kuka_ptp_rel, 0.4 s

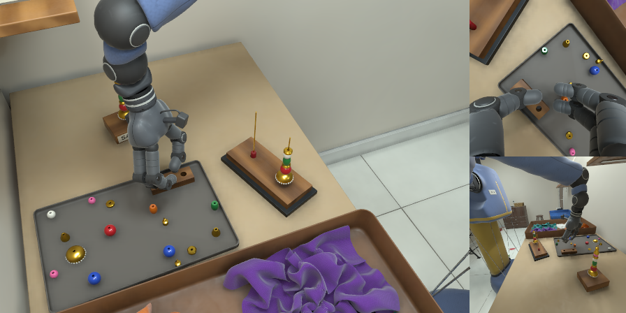R joints 99 36 -118 75 -70 30 69, 857 -289 79, -20 23 -95, 49 86 10, 17, tips 0 -20 159, 15 19 160, -15 19 160. Torso joints 704. Base. Camera 807 324 820, -9 -66 -75, -99 13 1

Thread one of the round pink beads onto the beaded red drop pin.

PTP_REL {A1 -4.05, A2 0.89, A3 4.97, A4 -4.65, A5 2.58, A6 -1.06, A7 12.19}
GRIP(17.2)
